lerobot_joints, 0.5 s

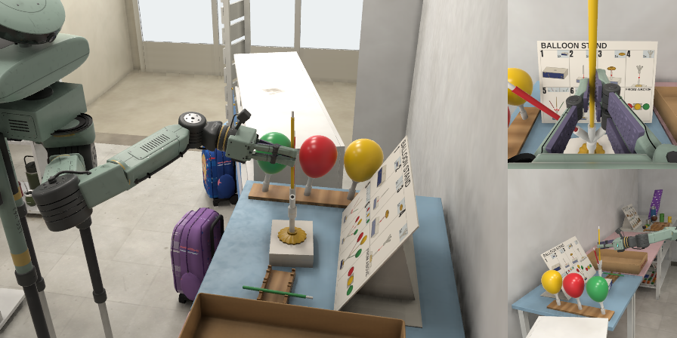R joints 63 101 -75 133 -148 67 82, 800 53 280, 98 9 -19, 9 -100 0, 6. Torso joints 619. Base. Camera 1059 -1065 877, -26 84 -48, 96 29 -2
{"j1.pos": 63.4, "j2.pos": 101.3, "j3.pos": -75.0, "j4.pos": 132.7, "j5.pos": -148.1, "j6.pos": 67.1, "j7.pos": 81.7, "grip.pos": 5, "t1.pos": 619.4, "forward.pos": 0.0, "left.pos": 0.0, "turn_left.pos": 0.0}

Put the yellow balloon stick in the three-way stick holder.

{"j1.pos": 63.3, "j2.pos": 100.2, "j3.pos": -76.4, "j4.pos": 133.3, "j5.pos": -150.0, "j6.pos": 67.3, "j7.pos": 82.2, "grip.pos": 0, "t1.pos": 619.0, "forward.pos": 0.0, "left.pos": 0.0, "turn_left.pos": 0.0}
